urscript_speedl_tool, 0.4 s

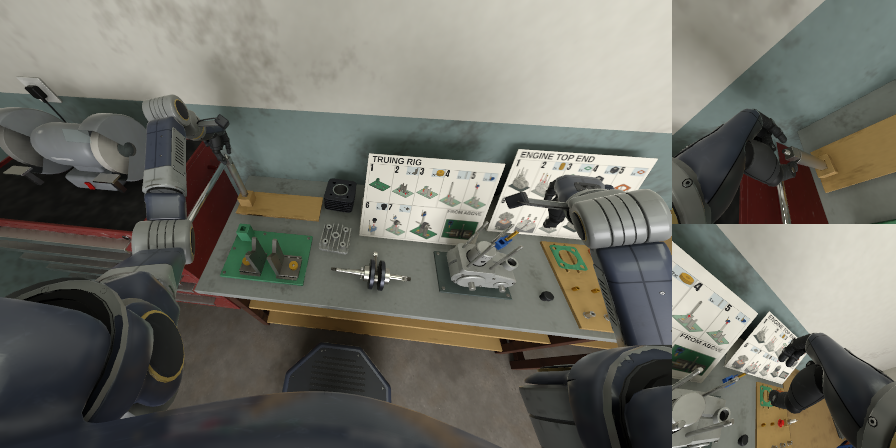R 475 391 305, 39 91 15, 40 -32 86, 47, tips 15 16 124, 24 78 125, 6 78 126, -10 40 66, -22 39 59. L -365 483 608, 1 100 0, -1 0 -100, 20, tips 15 -23 124, 15 -72 125, 6 -43 74, -10 -40 66, -21 -39 60. Base. Camera 730, 0 82 57, 100 0 0

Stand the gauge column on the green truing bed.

speedl(in_tool([0.000, 0.000, 0.000, 0.00, 0.00, 0.00]), a=5) # right
rq_move(130) # right
set_thumb([0.000, 0.000, 0.000]) # right
set_index([0.000, 0.000, 0.000]) # right
set_middle([0.000, 0.000, 0.000]) # right
set_ring([0.000, 0.000, 0.000]) # right
set_little([0.000, 0.000, 0.000]) # right
speedl(in_tool([-0.002, 0.002, 0.025, 0.00, 0.00, 0.00]), a=5) # left
rq_move(218) # left
set_thumb([-0.001, -0.009, -0.001]) # left
set_index([0.002, 0.013, -0.001]) # left
set_middle([0.000, 0.000, 0.000]) # left
set_ring([0.000, 0.000, 0.000]) # left
set_little([0.000, 0.000, 0.000]) # left
set_base([0.000, 0.000, 0.000])
